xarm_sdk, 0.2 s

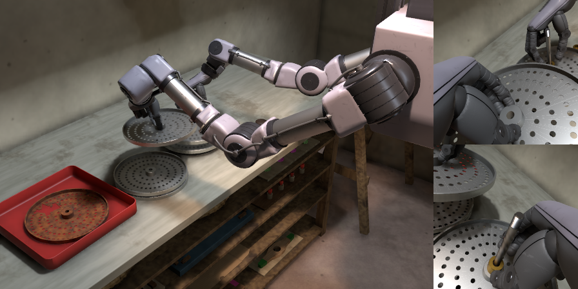R 687 -4 102, -18 27 -95, 81 59 1, 30, tips 15 24 124, 22 69 126, 5 68 125, -12 42 58, -28 39 52. L 660 188 163, -15 -25 -96, -81 58 -2, 22, tips 15 -26 124, 22 -64 126, 5 -62 125, -12 -43 56, -28 -40 51. Base. Camera -219 1122 866, 50 -69 -52, -82 -58 -1
right.set_servo_cartesian([687.5, -4.1, 101.9, 179.1, -18.7, 126.5])
right.set_gripper_position(262)
right.move_thumb(14.6, 23.8, 124.2)
right.move_index(22.4, 68.8, 125.8)
right.move_middle(5.0, 67.9, 124.9)
right.move_ring(-11.6, 41.9, 58.2)
right.move_little(-27.5, 39.2, 52.4)
left.set_servo_cartesian([659.6, 188.4, 162.5, -178.6, -17.0, -126.1])
left.set_gripper_position(195)
left.move_thumb(15.0, -25.9, 124.1)
left.move_index(22.0, -64.0, 125.7)
left.move_middle(5.0, -61.8, 124.5)
left.move_ring(-11.8, -43.1, 55.7)
left.move_little(-27.7, -40.0, 50.8)
base.move(0.0, 0.0, 0.0)

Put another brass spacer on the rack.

right.set_servo_cartesian([708.8, -36.9, 117.0, 179.2, -18.8, 126.4])
right.set_gripper_position(428)
right.move_thumb(14.6, 12.8, 124.2)
right.move_index(23.4, 79.8, 124.8)
right.move_middle(5.0, 78.9, 124.9)
right.move_ring(-11.6, 40.9, 64.2)
right.move_little(-27.5, 37.2, 57.4)
left.set_servo_cartesian([665.0, 151.4, 197.5, -178.6, -17.1, -126.2])
left.set_gripper_position(62)
left.move_thumb(18.9, -52.8, 115.1)
left.move_index(21.0, -46.1, 119.6)
left.move_middle(5.0, -52.9, 120.5)
left.move_ring(-11.6, -43.3, 55.7)
left.move_little(-27.3, -39.3, 51.3)
base.move(0.0, 0.1, 0.0)
